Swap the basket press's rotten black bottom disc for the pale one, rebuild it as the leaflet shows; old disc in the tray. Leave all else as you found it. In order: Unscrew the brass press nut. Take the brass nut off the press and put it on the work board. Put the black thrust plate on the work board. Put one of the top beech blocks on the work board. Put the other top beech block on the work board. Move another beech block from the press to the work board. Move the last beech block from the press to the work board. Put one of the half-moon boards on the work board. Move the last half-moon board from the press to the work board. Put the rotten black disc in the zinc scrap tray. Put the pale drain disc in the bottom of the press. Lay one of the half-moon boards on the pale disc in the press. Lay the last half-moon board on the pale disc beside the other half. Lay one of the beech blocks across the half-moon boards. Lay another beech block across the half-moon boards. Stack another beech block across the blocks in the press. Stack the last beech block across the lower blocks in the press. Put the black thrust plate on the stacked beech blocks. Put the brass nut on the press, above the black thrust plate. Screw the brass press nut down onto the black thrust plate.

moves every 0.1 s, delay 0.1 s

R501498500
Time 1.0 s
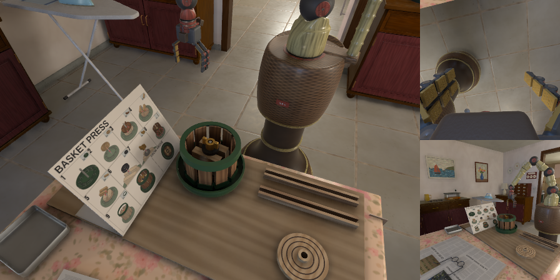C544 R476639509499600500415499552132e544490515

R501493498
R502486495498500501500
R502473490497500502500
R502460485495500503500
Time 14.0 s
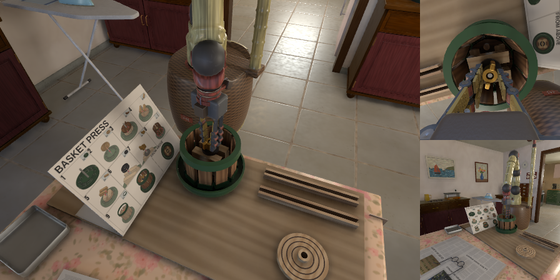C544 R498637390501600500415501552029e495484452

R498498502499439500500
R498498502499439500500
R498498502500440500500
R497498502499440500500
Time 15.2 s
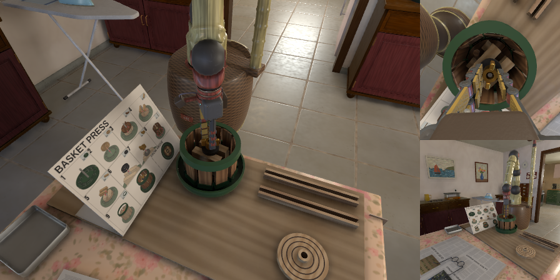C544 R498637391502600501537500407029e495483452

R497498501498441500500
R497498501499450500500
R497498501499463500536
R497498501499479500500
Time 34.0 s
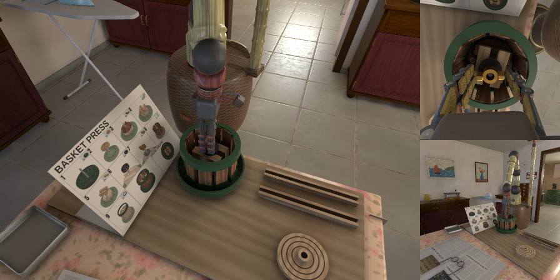C544 R498636391500600501523499597065e496484454

hold
hold
hold
hold
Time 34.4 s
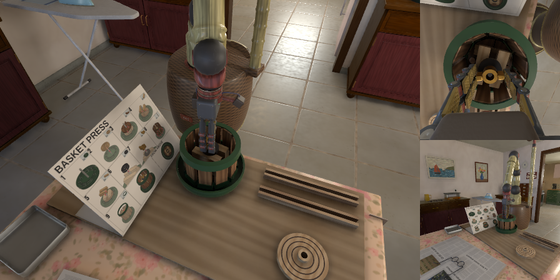C544 R498637391500600501523499597056e496484454

hold
R500498501500497500500
R500498501500484500500
R500498501500469499500
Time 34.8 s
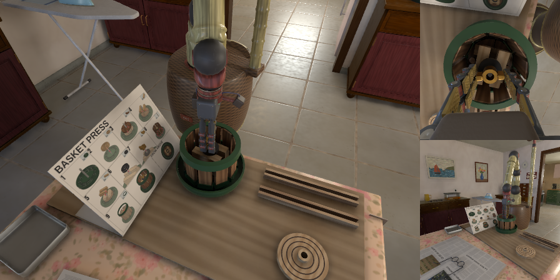C544 R498636391500600501520499598055e496484454

R499498501500454499500
R499497501500446499500
R499497501500441499500
R499497501500441499500
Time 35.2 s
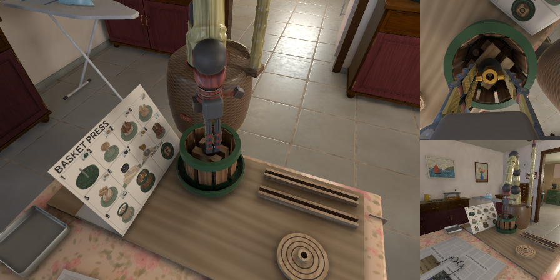C544 R498636391500600501456499590055e496484454

R499497501500441499500
R499497501500440499500
R499497501499440499500
R499496501499440499500
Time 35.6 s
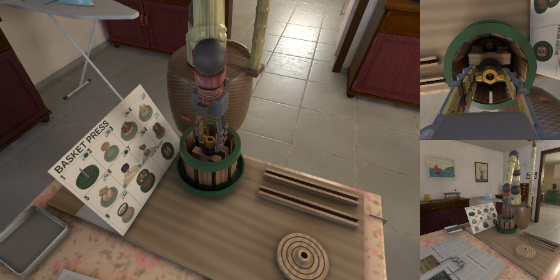C544 R498636391500600501404500528055e496484454

R499496501500441499500
R499496501500441499500
R499496501500440499500
R499496501499440499500
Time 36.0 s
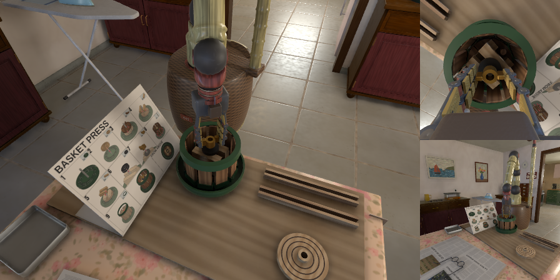C544 R498636391500600501414500449055e496484454

R499496501499440499500
R499496501500441499500
R499496501500441499500
R499495501500441499500
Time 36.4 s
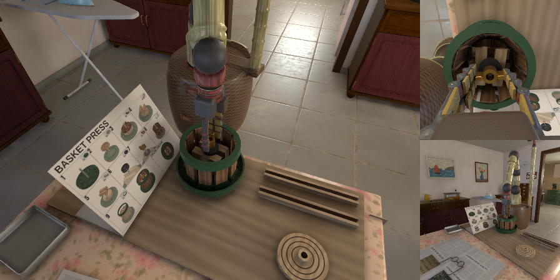C544 R498636391500600500480500402055e496484455

R499495501500440500500
R499495501500440500500
R499495501500440500500
R499495501500442499500
